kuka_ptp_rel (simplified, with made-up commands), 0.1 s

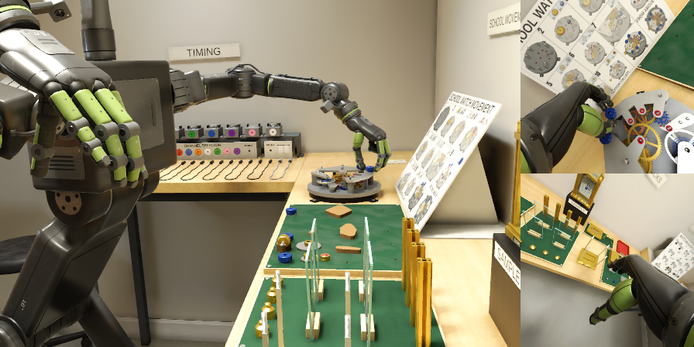R joints -17 79 59 115 86 -97 16, 349 -457 254, 0 0 -100, 100 0 0, 96, tips 15 -12 123, 21 106 124, 4 106 125, -13 107 122, -28 104 102. L joints 104 83 -112 91 94 -45 -4, 489 480 65, 0 0 -100, -98 18 0, 25, tips 14 -27 124, 24 -67 126, 6 -66 125, -10 -43 58, -22 -42 53. Torso joints 427. Base. Camera 683 -835 344, -36 91 -21, 93 35 -5

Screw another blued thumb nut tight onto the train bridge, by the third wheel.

L: PTP_REL {A1 -0.16, A2 -0.12, A3 0.21, A4 2.67, A5 -8.49, A6 -2.24, A7 13.89}
L: GRIP(24.9)
L: SET_ring({ring_x 0.1, ring_y 0.9, ring_z 1.8})
L: SET_little({little_x 0.0, little_y 0.8, little_z 1.1})
